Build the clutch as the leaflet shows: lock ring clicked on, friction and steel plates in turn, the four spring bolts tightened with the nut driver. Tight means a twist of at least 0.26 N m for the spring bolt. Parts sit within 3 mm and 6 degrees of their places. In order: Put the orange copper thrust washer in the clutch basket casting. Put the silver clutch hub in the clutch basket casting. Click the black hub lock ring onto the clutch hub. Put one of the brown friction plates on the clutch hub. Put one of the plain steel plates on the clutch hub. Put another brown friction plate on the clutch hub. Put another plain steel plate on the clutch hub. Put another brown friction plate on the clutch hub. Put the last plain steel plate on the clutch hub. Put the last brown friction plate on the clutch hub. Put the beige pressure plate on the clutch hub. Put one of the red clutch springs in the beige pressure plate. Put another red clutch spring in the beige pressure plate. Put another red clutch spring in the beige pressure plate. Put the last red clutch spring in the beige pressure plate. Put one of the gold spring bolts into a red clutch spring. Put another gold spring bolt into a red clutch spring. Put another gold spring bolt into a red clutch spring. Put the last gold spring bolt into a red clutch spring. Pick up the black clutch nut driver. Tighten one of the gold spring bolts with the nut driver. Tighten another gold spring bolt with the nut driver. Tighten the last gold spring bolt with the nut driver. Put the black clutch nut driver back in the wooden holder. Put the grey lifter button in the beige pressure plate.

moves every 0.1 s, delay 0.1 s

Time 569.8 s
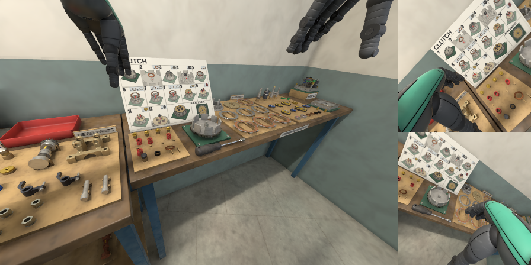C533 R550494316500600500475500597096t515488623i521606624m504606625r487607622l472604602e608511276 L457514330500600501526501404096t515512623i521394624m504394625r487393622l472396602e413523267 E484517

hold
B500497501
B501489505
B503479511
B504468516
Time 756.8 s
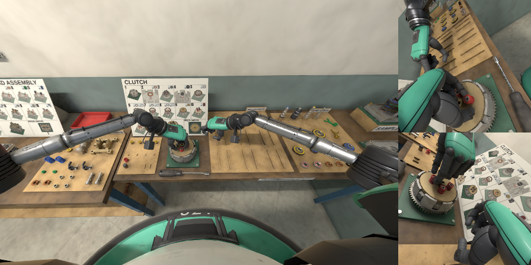C551 R512629350483598508411481541015t517526606i517568608m506543574r490540566l479539560e601569280 L476625332499600500402499481014t515473624i515431625m507458571r490461564l479461559e393560275 E497551

L453495496m500499502r500499501
L449503495500496500500r500499501
L449507495500492500500e479486472
L450509496500487500500
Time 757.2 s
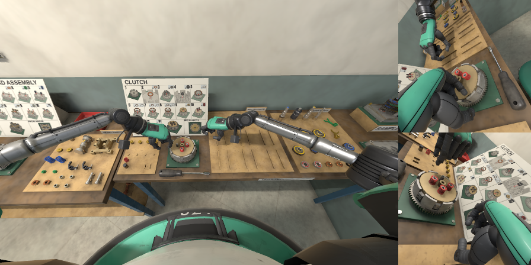C551 R512629350483598508411481541015t517526606i517568608m506543574r490540566l479539560e601569280 L455623331499600500403499475016t515475624i515431625m507457573r490460566l479461559e382554263 E497551

L451512496500483500500
L451514496500482501500
L451513496500482501500
L451513496500482501500
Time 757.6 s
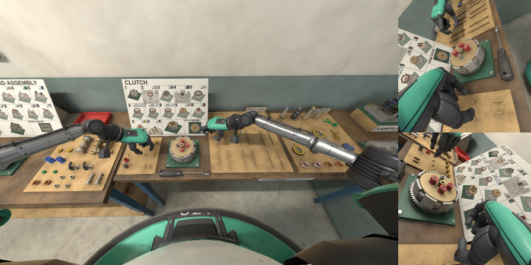C551 R512629350483598508411481541015t517526606i517568608m506543574r490540566l479539560e601569280 L436628329499600500411499455016t515475624i515431625m507457573r490460566l479461559e377550253 E497551

L451513496500482501500
L452513496500482500500
L455512497500483500500
L471508498500489501500
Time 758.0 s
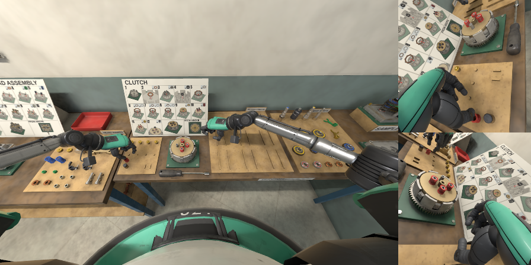C551 R512629350483598508411481541015t517526606i517568608m506543574r490540566l479539560e601569280 L415634327499600500426499433016t515475624i515431625m507457573r490460566l479461559e373545244 E497551

hold
hold
hold
hold
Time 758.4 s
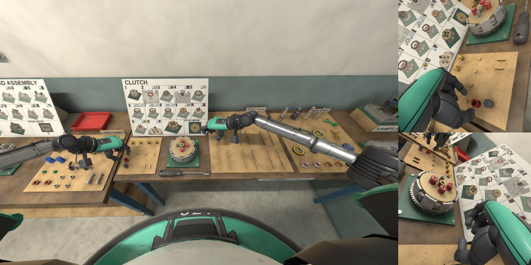C551 R512629350483598508411481541015t517526606i517568608m506543574r490540566l479539560e601569280 L410635327498600500431498428016t515475624i515431625m507457573r490460566l479461559e373544242 E497551

hold
L501506498501500499500
L501513498501500498500
L501517498500500498500
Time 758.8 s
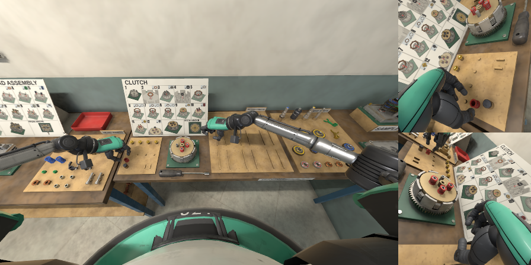C551 R512629350483598508411481541015t517526606i517568608m506543574r490540566l479539560e601569280 L411637327499600500431500428016t515475624i515431625m507457573r490460566l479461559e373544242 E497551

L501516499
L500510500
L500504500
hold
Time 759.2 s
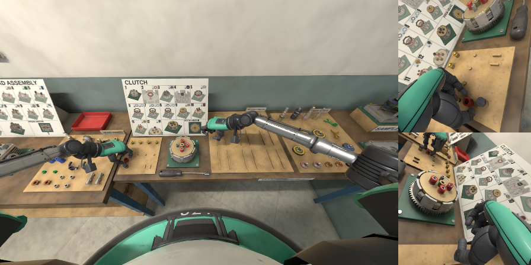C551 R512629350483598508411481541015t517526606i517568608m506543574r490540566l479539560e601569280 L411643326500600500431500428016t515475624i515431625m507457573r490460566l479461559e374548243 E497551

Lt500498500i500501500
Lt500495500i500504500
hold
Lt500496500i500504500
Lt500496500i500504500
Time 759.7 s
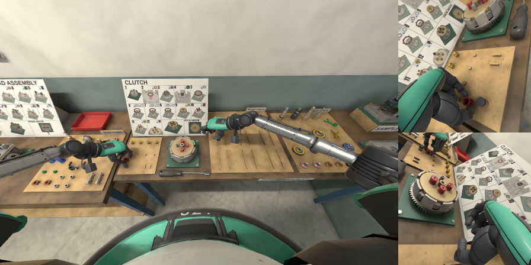C551 R512629350483598508411481541015t517526606i517568608m506543574r490540566l479539560e601569280 L411643326500600500431500428009t515470624i515435625m507457573r490460566l479461559e374548244 E497551

Li500504500
Lt500497500i500504500
Li500502500
Lt500497499i500503499
Lt500493498i501506498m500500497r500500497l500500498
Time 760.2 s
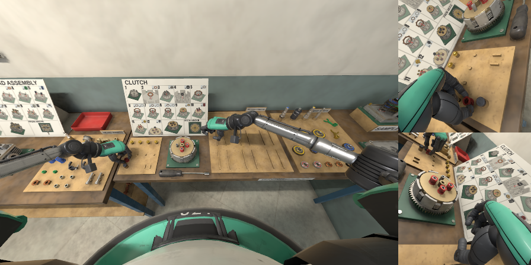C551 R512629350483598508411481541015t517526606i517568608m506543574r490540566l479539560e601569280 L411643326500600500431500428006t515468624i515437626m507457574r490460566l479461559e374548244 E497551

hold
Lt500493498i501507498m500500497r500500497l501500497
Lm500500497r500500497
Lm500500497r500500497l501499497
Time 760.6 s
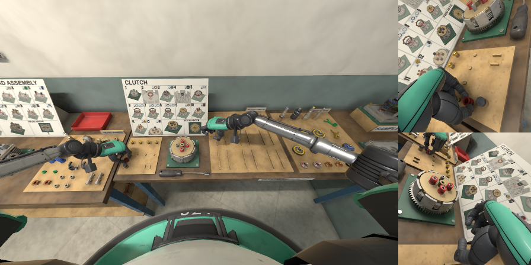C551 R512629350483598508411481541015t517526606i517568608m506543574r490540566l479539560e601569280 L411643326500600500431500428004t515467624i515438625m507457571r490460563l479461557e374548244 E497551

Lm500500497r500500497
L501497500m500500497r500500497l500500498
L502485500m500500497r500499498l500500498
L506472501
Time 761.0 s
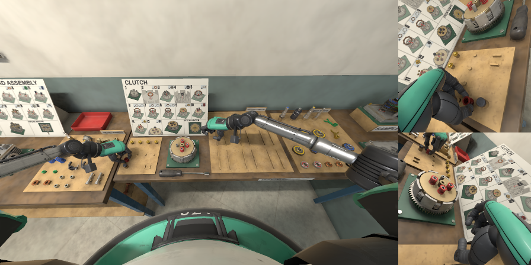C551 R512629350483598508411481541015t517526606i517568608m506543574r490540566l479539560e601569280 L411642326500600500431500428004t515467624i515438625m507457567r491460559l479460554e374547243 E497551

L522468504m500499498r499499499l500499499
L538472507
L549478509r499499499l500499499
L552481510e505507519
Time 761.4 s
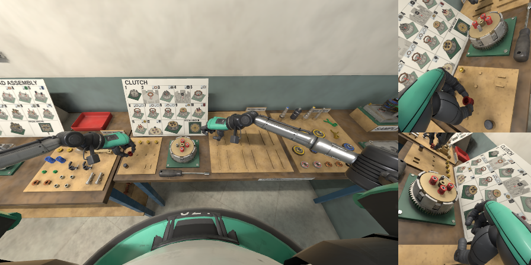C551 R512629350483598508411481541015t517526606i517568608m506543574r490540566l479539560e601569280 L422629329500600500431500428005t515467624i515438625m507456565r490459558l479460553e373544243 E497551

L553483510e507509523
L552484510
L548488508500496500500
L542492507500490500500
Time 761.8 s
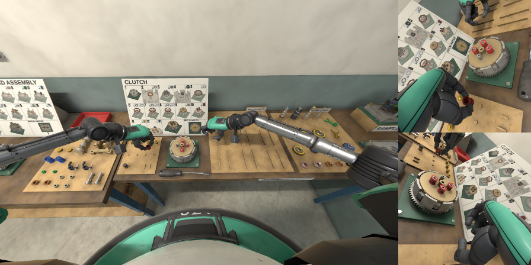C551 R512629350483598508411481541015t517526606i517568608m506543574r490540566l479539560e601569280 L447622333500600500432500427005t515467624i515438625m507456564r490458558l478459552e377550254 E497551

L537496506500485500500
L533498506500482500500
L531500506500480500500
L532501506500480500500
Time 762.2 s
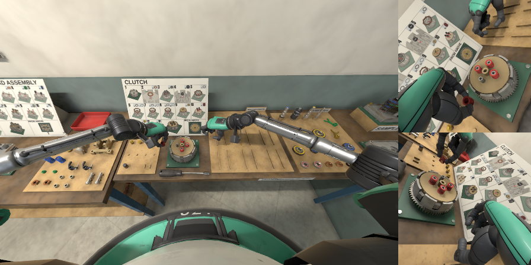C551 R512629350483598508411481541015t517526606i517568608m506543574r490540566l479539560e601569280 L461621336500600500452500412005t515467624i515438625m507456564r490458558l478459552e383558263 E497551

L532500506501480500500
L529500505501481500500
L518500503501488500500
L507500501
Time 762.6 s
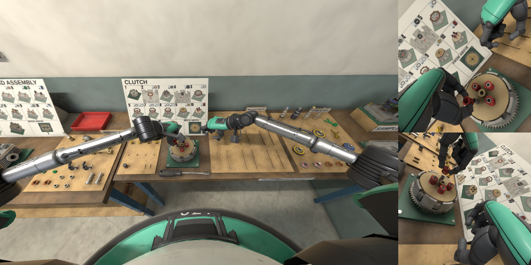C551 R512629350483598508411481541015t517526606i517568608m506543574r490540566l479539560e601569280 L472621338501600501474501403005t515467624i515438625m507456564r490458558l478459552e391565269 E497551

hold
hold
hold
hold
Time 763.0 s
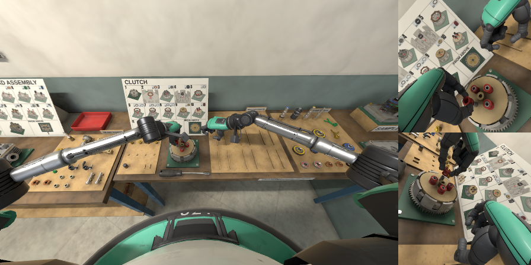C551 R512628350483598508411481541015t517526606i517568608m506543574r490540566l479539560e601569280 L473621338500600501476501403005t515467624i515438625m507456564r490458558l478459552e393567270 E497551

hold
L500501499
hold
hold
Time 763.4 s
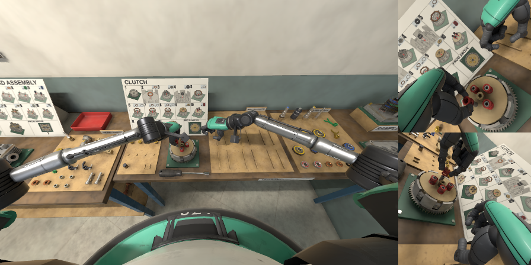C551 R512629350483598508411481541015t517526606i517568608m506543574r490540566l479539560e601569280 L473621338500600501476501403005t515467624i515438625m507456564r490458558l478459552e393567270 E497551

hold
L500502500506500500500
L500505499512500500500
L500507498509500500500e498503493
L501507498
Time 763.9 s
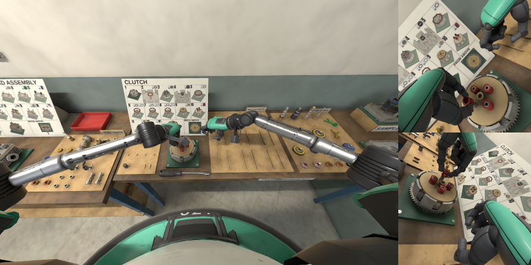C551 R512629350483598508411481541015t517526606i517568608m506543574r490540566l479539560e601569280 L473623338500599511476511404005t515467624i515438625m507456564r490458558l478459552e392568267 E497551

L500511500t501494499
L500516500500500500500
L500510501
hold
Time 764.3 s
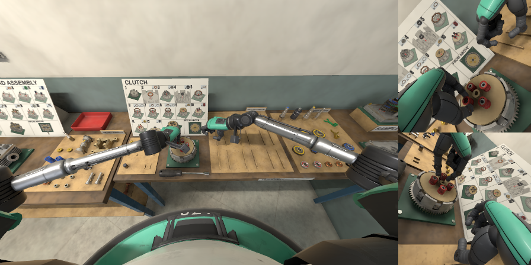C551 R512629350483598508411481541015t517526606i517568608m506543574r490540566l479539560e601569280 L473627338500599512476512404005t515467624i515438625m507456564r490458558l478459552e392569267 E497551

L500500499
hold
Lt501495499i501505499
Lt500498500i500502500
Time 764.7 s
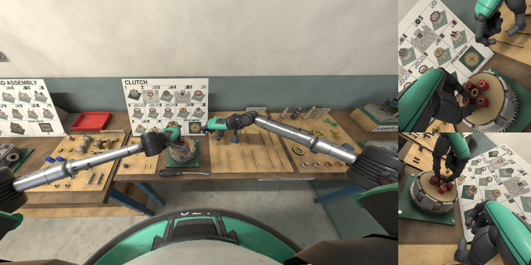C551 R512629350483598508411481541015t517526606i517568608m506543574r490540566l479539560e601569280 L473628338500599513476512404005t515467624i515438625m507456564r490458558l478459552e393570266 E497551

Lt500501500i500499500
Lt500502500
Lt500502500i500498500
Lt500503500i500498500
hold
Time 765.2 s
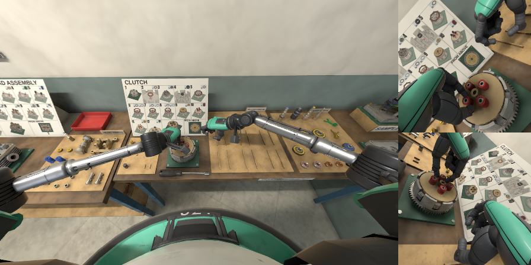C551 R512629350483598508411481541015t517526606i517568608m506543574r490540566l479539560e601569280 L473628338500599513476512404007t515469624i515436625m507456564r490458558l478459552e392570266 E497551

Lt500503500
Li500501500
Lt500502500i500501500
L498498501t500504500i500499500
L489489502t500511500i499492500m500501504r500500503l500501503
L476481504t500515500i499486500m500500504r500500504
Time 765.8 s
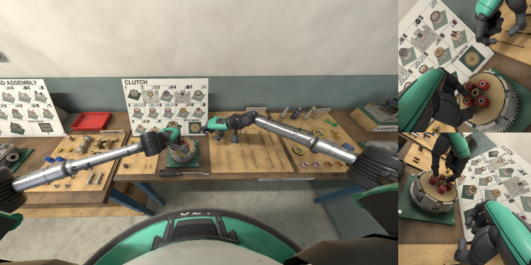C551 R512629350483598508411481541015t517526606i517568608m506543574r490540566l479539560e600569280 L471626338500599513476512404015t515475624i515434625m507456565r490458558l478459553e391568266 E497551

L462486505t500512500i500487500r500501503
L453496506t500506500m499500506r500500502l501502503
L458503505498505500500r500500502l501502503
L468506505496510500500m499500505r500500502l501501503
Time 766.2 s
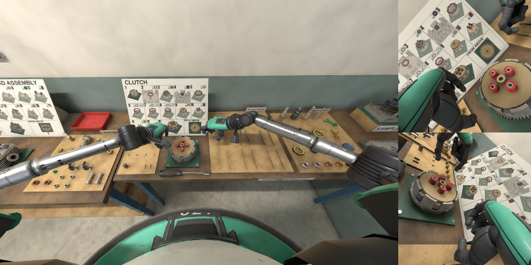C551 R512629350483598508411481541015t517526606i517568608m506543574r490540566l479539560e601569280 L454623341500599512473511404032t515486624i515421625m506457572r490459562l479462557e382559259 E497551

L478506504495514501500m500500502r500500502
L483505504494517501500r500500502
L485505503494518501500r500500502l500499501e497485505
L486505503495516501500e498488506
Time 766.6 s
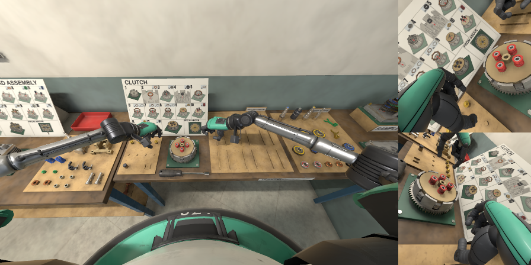C551 R512629350483598508411481541015t517526606i517568608m506543574r490540566l479539560e601569280 L447626342500600504454504411032t515486624i515421625m506457574r490459564l479462558e380555258 E497551

L491503502497510500500r500501501e499493504
Lr500501501l500500501
hold
hold
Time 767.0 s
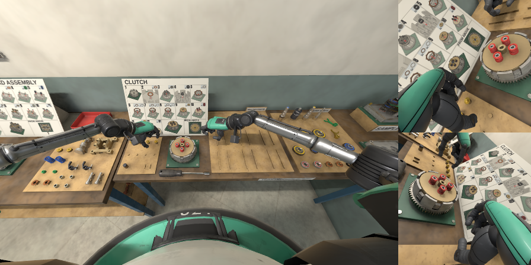C551 R512629350483598508411481541015t517526606i517568608m506543574r490540566l479539560e601569280 L444627342500600500444501417032t515486624i515421625m506457574r490460566l478461560e379551259 E497551

hold
Lt500503501i500496501
Lt500511501i500487501
Lt500519500i500479499
Lt500522498i500479497
Lt500517497
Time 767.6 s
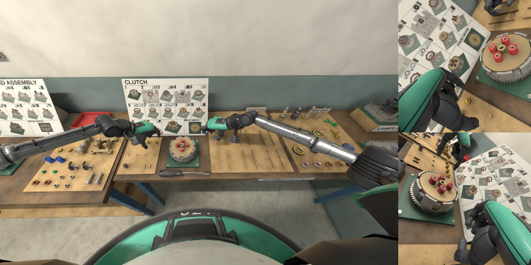C551 R512629350483598508411481542015t517526606i517568608m506543574r490540566l479539560e601569280 L444627342500600500444500417048t515496626i515408626m506457574r490460566l478461560e379551259 E497551

Lt500509498
L500500500i500498500
hold
hold
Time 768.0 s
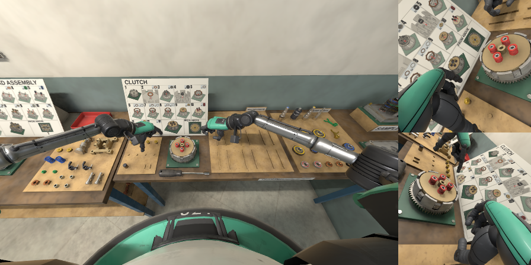C551 R512629350483598508411481541015t517526606i517568608m506543574r490540566l479539560e601569280 L444627342500600500444500417072t515512623i515394623m506457574r490460566l478461560e379551259 E497551

hold
L499504505500499500500t500497501i500503501
L498509510500498500500t500492502i500508502
L498511512500497500500t500489501i500511501
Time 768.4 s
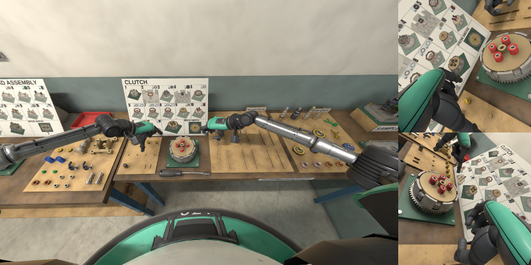C551 R512629350483598508411481541015t517526606i517568608m506543574r490540566l479539560e601569280 L443628344500600500445500417070t515511623i515396624m506457574r490460566l478461560e380552261 E497551

L498511512500497500500t500489500i500513500
L497510512500497500500t500490498i500511494
L497510511500497500500t500491494i500512487
L497510511500497500500t501488487i501512483
